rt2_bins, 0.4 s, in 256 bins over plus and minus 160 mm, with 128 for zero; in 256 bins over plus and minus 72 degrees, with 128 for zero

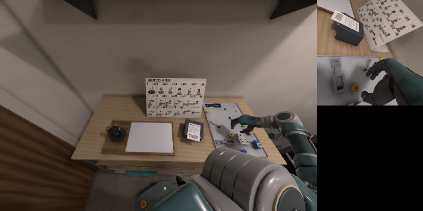R 150 -630 94, 1 -2 -100, 95 31 0, 36, tips 15 21 124, 24 73 126, 7 72 126, -10 40 66, -22 39 59. Base. Head -29 50. Camera 116 -44 703, 56 -31 -77, -49 -87 0

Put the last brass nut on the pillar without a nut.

0 127 130 103 129 128 129 160 128 128 128 128 128 128 128 128 128 128 128 128 128 128 128 128 128 128 128 128
